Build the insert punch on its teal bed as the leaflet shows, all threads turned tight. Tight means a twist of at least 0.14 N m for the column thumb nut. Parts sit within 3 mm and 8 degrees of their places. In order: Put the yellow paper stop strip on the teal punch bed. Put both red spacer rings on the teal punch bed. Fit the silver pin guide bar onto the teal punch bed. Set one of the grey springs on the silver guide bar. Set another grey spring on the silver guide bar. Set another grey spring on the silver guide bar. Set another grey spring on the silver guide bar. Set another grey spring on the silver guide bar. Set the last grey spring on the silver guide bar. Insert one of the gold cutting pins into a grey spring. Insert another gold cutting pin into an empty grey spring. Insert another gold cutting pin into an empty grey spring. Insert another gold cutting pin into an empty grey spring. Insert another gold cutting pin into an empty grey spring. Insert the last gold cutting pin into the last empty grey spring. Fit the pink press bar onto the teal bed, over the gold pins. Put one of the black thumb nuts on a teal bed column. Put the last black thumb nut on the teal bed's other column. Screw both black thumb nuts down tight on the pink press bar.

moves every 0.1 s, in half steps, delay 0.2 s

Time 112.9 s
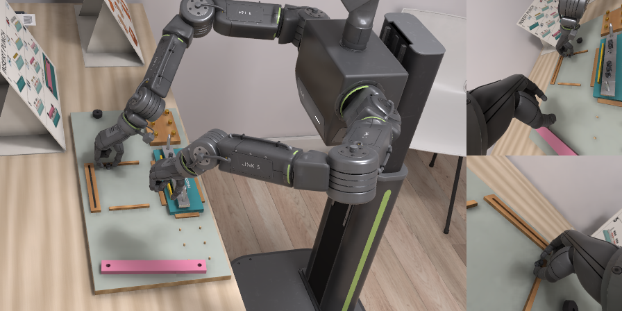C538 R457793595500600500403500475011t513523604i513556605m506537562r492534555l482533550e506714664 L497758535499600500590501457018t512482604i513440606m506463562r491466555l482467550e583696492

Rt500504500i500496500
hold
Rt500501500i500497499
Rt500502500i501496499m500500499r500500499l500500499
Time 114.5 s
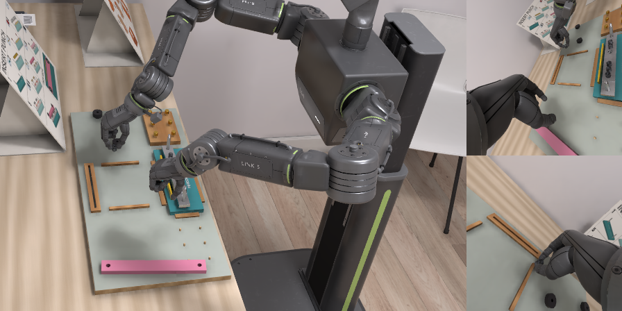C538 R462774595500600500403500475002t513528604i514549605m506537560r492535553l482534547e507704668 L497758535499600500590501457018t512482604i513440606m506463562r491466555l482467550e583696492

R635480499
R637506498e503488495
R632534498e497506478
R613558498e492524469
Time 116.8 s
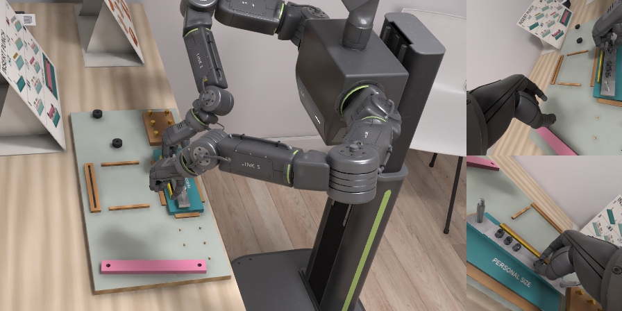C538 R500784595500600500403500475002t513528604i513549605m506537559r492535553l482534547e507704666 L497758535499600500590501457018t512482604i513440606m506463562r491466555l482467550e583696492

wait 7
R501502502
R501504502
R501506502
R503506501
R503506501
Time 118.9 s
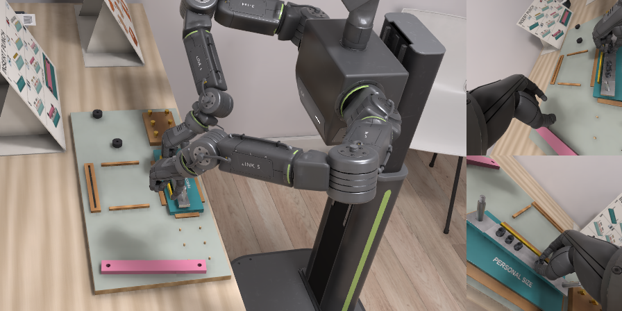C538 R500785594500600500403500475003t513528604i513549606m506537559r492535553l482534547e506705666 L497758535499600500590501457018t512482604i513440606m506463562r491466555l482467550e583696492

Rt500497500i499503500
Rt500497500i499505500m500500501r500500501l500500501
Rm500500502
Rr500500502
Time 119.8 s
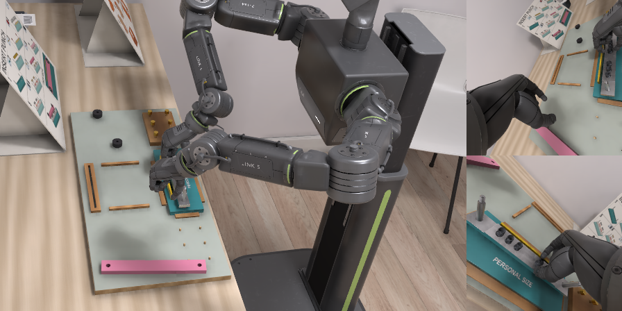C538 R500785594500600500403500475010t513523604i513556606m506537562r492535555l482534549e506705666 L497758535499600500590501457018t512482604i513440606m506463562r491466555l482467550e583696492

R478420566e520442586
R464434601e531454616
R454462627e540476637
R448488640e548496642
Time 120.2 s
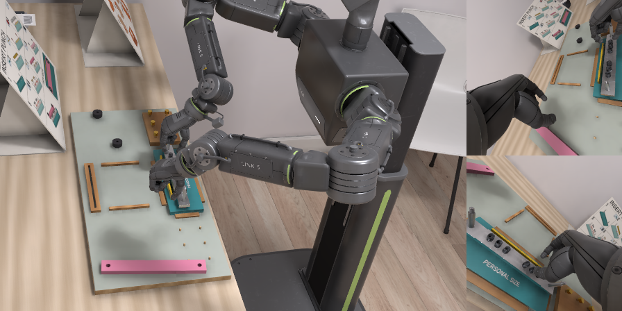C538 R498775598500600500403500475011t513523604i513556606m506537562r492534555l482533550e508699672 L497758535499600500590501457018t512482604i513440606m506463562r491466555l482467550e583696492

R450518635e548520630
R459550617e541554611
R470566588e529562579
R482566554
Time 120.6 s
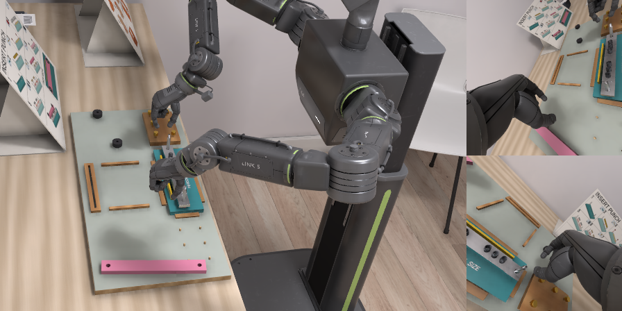C538 R490772618500600500403500475011t513523604i513556606m506537562r492534555l482533550e514696694 L497758535499600500590501457018t512482604i513440606m506463562r491466555l482467550e583696492

R492548526
hold
hold
R503502501
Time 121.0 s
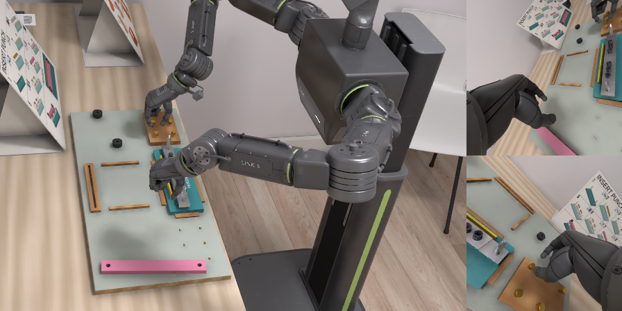C538 R486781630500600500403500475011t513523604i513556606m506537562r492534555l482533550e518705704 L497758535499600500590501457018t512482604i513440606m506463562r491466555l482467550e583696492

hold
hold
R504512499
R503524497
R503530497
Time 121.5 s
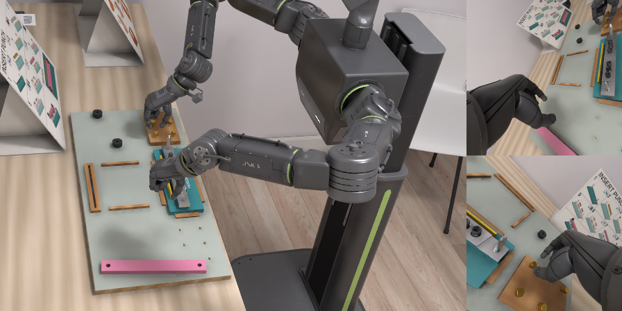C538 R485783630500600500403500475011t513523604i513556606m506537562r492534555l482533550e518706704 L497758535499600500590501457018t512482604i513440606m506463562r491466555l482467550e583696492

R502528499e496528493
R503520501e499524503
R501512502e501524504
Re502516506
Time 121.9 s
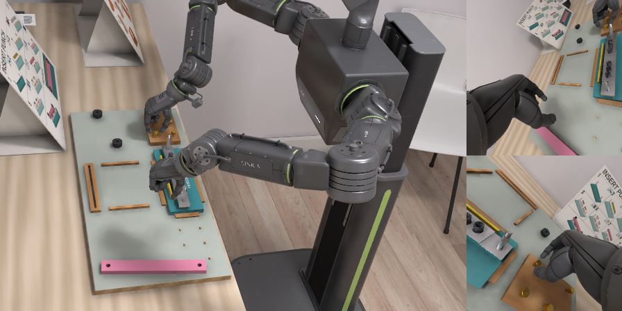C538 R486787629500600500403500475011t513523604i513556606m506537562r492534555l482533550e517708703 L497758535499600500590501457018t512482604i513440606m506463562r491466555l482467550e583696492

R503504501
hold
hold
hold
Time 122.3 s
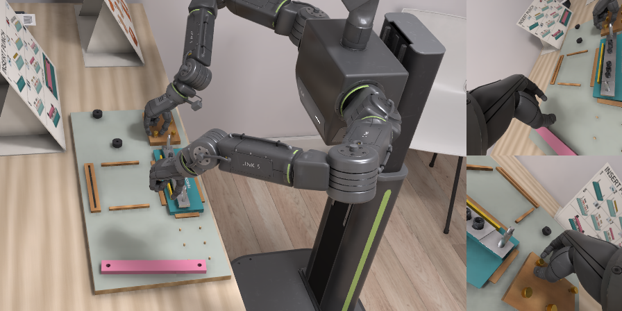C538 R486789629500600500403500475011t513523604i513556606m506537562r492534555l482533550e517712704 L497758535499600500590501457018t512482604i513440606m506463562r491466555l482467550e583696492

Rt500504501i501494500
hold
Rt500504500i501494499
hold
Rt500504499i500496499m500500499r500500499l500500499
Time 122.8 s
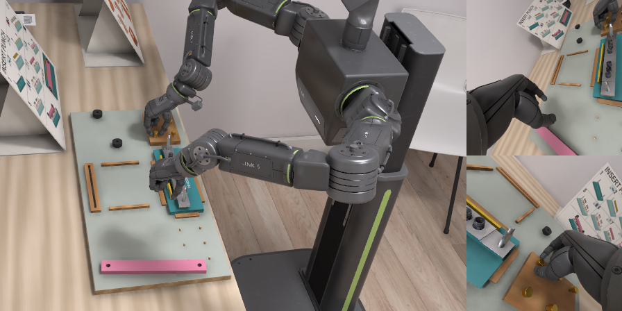C538 R486789629500600500403500475007t513525605i513552606m506537562r492534555l482533550e517712704 L497758535499600500590501457018t512482604i513440606m506463562r491466555l482467550e583696492

Rm500500498r500500498
Rl500501498
Rm500500498
R502490499r500501499
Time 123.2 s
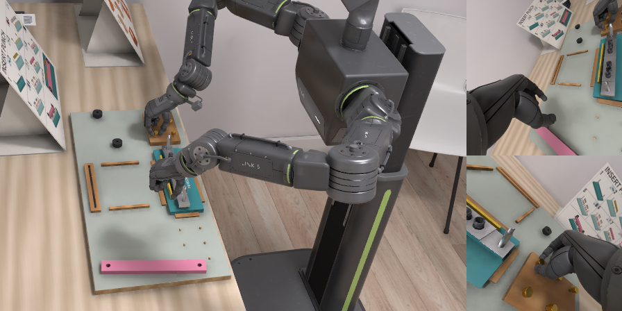C538 R486789629500600500403500475003t513527605i513550605m506537561r492534555l482533549e517712704 L497758535499600500590501457018t512482604i513440606m506463562r491466555l482467550e583696492

R502476499
R502454499
R504428499
R508404491e509450508
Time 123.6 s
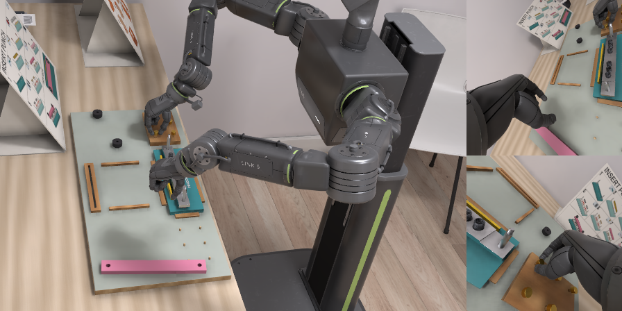C538 R486788629500600500403500475003t513527605i513549605m506537560r492534553l482534548e517711704 L497758535499600500590501457018t512482604i513440606m506463562r491466555l482467550e583696492

R513386477e504438494
R524394452e490440472
R535420423e472450436
R547456400e458454400
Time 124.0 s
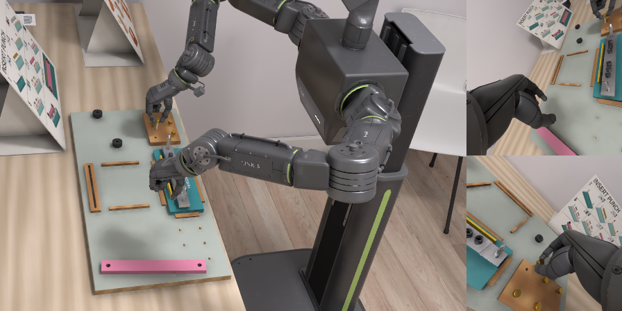C538 R486775628500600500403500475003t513527605i513549605m506537560r492534553l482534548e519705705 L497758535499600500590501457018t512482604i513440606m506463562r491466555l482467550e583696492

R552488385e453456372
R549522395e459462366
R538554420e467492382
R526566451e476512422
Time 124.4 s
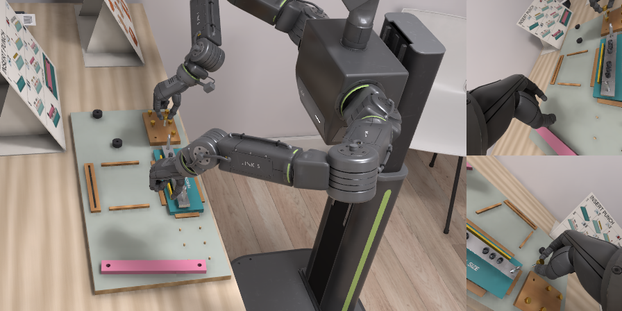C538 R492765614500600500403500475003t513527605i513549605m506537560r492534553l482534548e514697693 L497758535499600500590501457018t512482604i513440606m506463562r491466555l482467550e583696492

R514560478
R506540494
R503522501
hold
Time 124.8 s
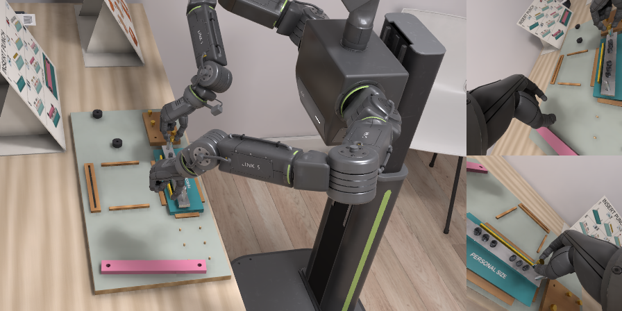C538 R497774604500600501403500475003t513527605i513549605m506537560r492534553l482534548e509696677 L497758535499600500590501457018t512482604i513440606m506463562r491466555l482467550e583696492

hold
R503500501
hold
hold
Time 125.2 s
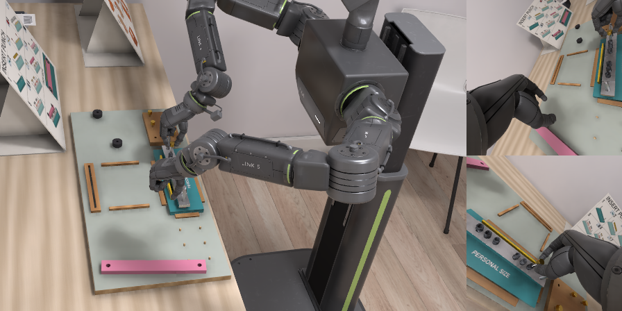C538 R497776604500600500403500475003t513527605i513549605m506537560r492534553l482534548e509698677 L497758535499600500590501457018t512482604i513440606m506463562r491466555l482467550e583696492

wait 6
R500500500
R500502500
R500506500
R503512501
R503518503
R503520503
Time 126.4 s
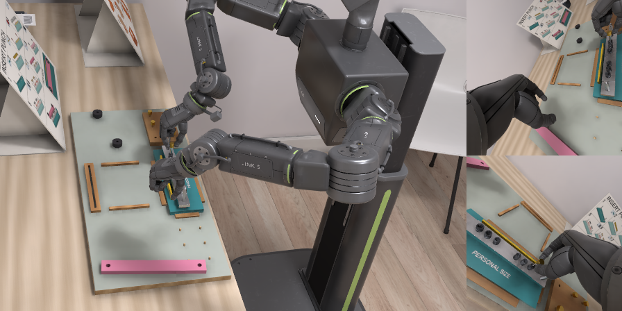C538 R497777603500600500403500475003t513527605i513549605m506537560r492534553l482534548e509699676 L497758535499600500590501457018t512482604i513440606m506463562r491466555l482467550e583696492

R501520504
R501518502
R501516502
hold
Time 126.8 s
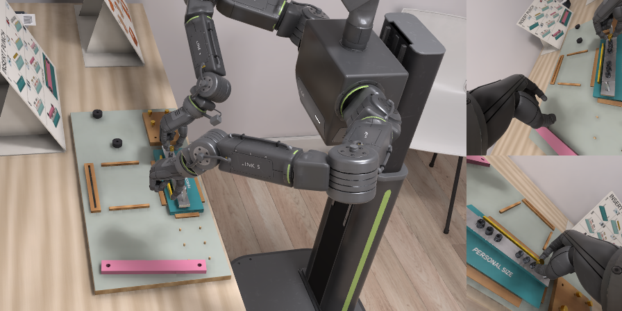C538 R497780604500600500403500475003t513527605i513549605m506537560r492534553l482534548e508701676 L497758535499600500590501457018t512482604i513440606m506463562r491466555l482467550e583696492

hold
hold
hold
R503502501t499502499
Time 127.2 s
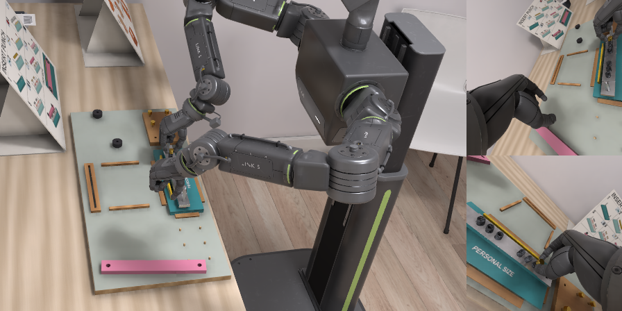C538 R497782604500600500403500475003t513527605i513549605m506537560r492534553l482534548e508702676 L497758535499600500590501457018t512482604i513440606m506463562r491466555l482467550e583696492

Rt500501500i500499500
R501502502t500499500i500501500
R501498502t501499500i500502500
R501484502t501498500i500502500
R501464504t500497500i499503500e506472504
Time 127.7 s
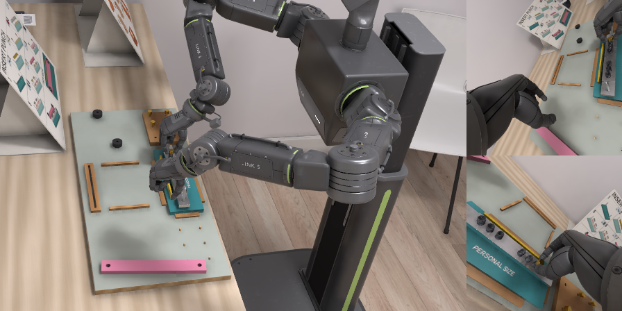C538 R497783604500600500403500475004t512527605i513550606m506537560r492534553l482534548e508703675 L497758535499600500590501457018t512482604i513440606m506463562r491466555l482467550e583696492

R503434516t500496500i500505500m500500501r500500501l500500501e514452523
R503414533m500500502
R505422570i500503500r500500502
R504446606l500500501
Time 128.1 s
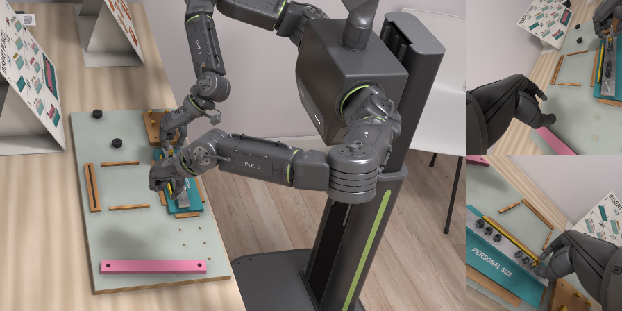C538 R497778604500600500403500475008t513524605i513553605m506537560r492534553l482534548e508699677 L497758535499600500590501457018t512482604i513440606m506463562r491466555l482467550e583696492

R505480629r500499501l501499501e557496637
R505512635m499500501e562518635
R505550610e548550604
R505580578e528574571
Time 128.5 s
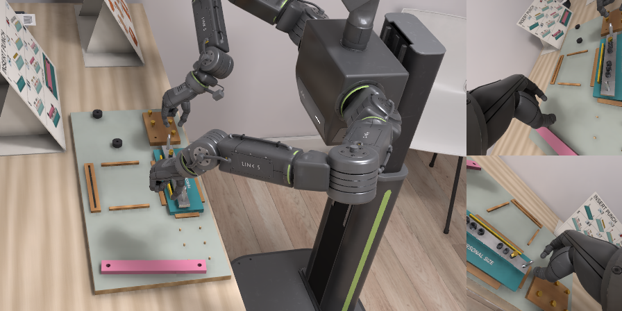C538 R497768617500600500403500475011t513522605i513556605m506537562r492534555l482533549e515694693 L497758535499600500590501457018t512482604i513440606m506463562r491466555l482467550e583696492

R504582543
R503566520
R503538508
hold
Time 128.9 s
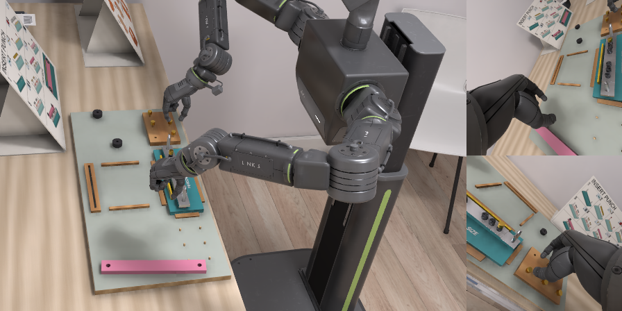C538 R498778632500600500403500475012t513522605i513556605m505537562r492533555l483533550e520703707 L497757535499600500590501457018t512482604i513440606m506463562r491466555l482467550e583696492

hold
hold
hold
R502512499e498518501
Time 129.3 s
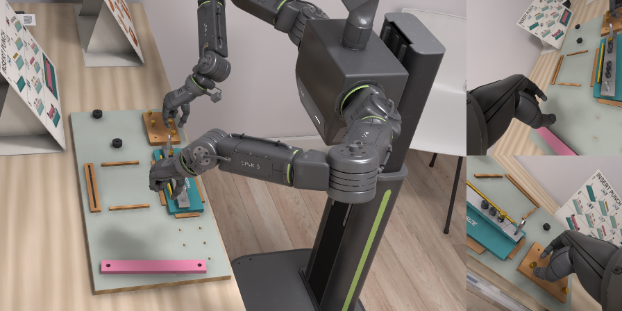C538 R498783633500600500403500475012t513522605i513556605m505537562r492533555l483533550e520706708 L497758535499600500590501457018t512482604i513440606m506463562r491466555l482467550e583696492

R502524499e497534499
R500530500
R501528502
R500520500
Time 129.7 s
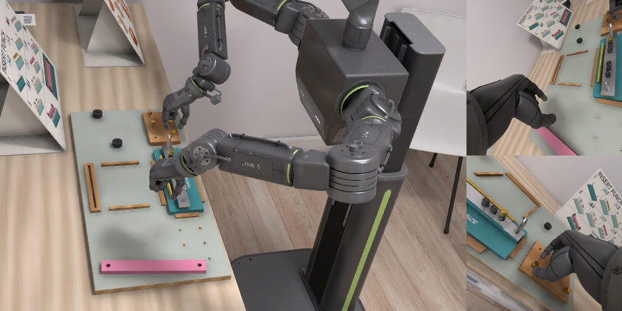C538 R498785633500600500403500475012t513522605i513556605m505537562r492533555l483533550e520708708 L497758535499600500590501457018t512482604i513440606m506463562r491466555l482467550e583696492

hold
R502506499
hold
hold
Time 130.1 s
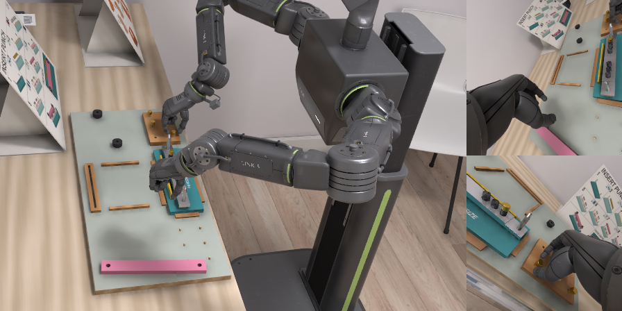C538 R497788633500600500403500475012t513522605i513556605m505537562r492533555l483533550e519711707 L497758535499600500590501457018t512482604i513440606m506463562r491466555l482467550e583696492

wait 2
Rt500505500i500495500
hold
Rt500505500i500495500
Rt500505500i500496500
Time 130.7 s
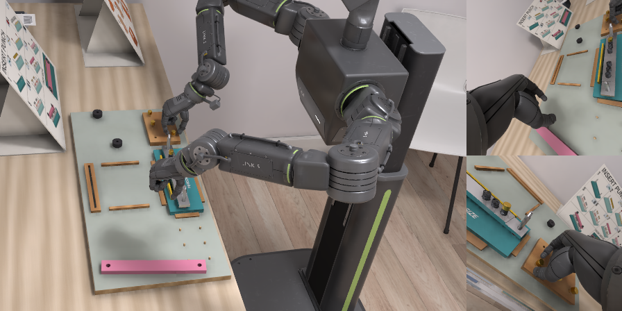C538 R498789633500600500403500475011t513523605i513555605m505537562r492533555l483533550e519712707 L497758535499600500590501457018t512482604i513440606m506463562r491466555l482467550e583696492

Rt500503499i500496499m500500499
Rt500503499m500500498r500501499l500500499
Rt500504499i501495499r500500498
Rm500500498l500500498
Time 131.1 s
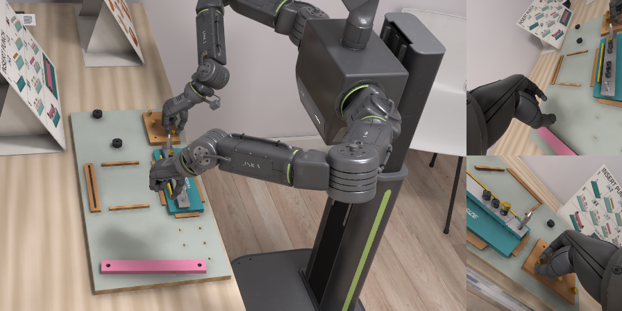C538 R498788633500600500403500475003t513528605i513550606m505537562r492533555l483533550e519712707 L497758535499600500590501457018t512482604i513440606m506463562r491466555l482467550e583696492

R503490501i500497499r499500498
R503474501l500501499
R502444499
R503410495
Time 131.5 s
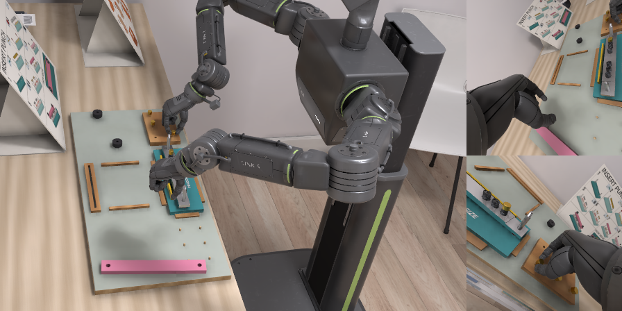C538 R498788633500600500403500475003t513528605i513549606m505537560r492534553l482533548e519711707 L497758535499600500590501457018t512482604i513440606m506463562r491466555l482467550e583696492

R502384480e508438497
R504370461e497426480
R504380431e478420440
R504406398e459414398
